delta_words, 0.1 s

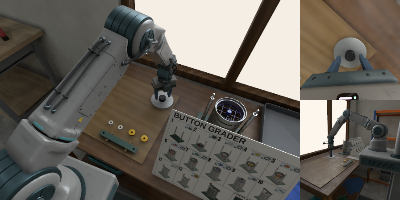R 77 703 593, 0 100 0, 96 0 29, 58. Base. Camera 753, 1 78 63, 100 -2 0

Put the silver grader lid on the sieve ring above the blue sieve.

R down 15 tipaway 0 B500500500
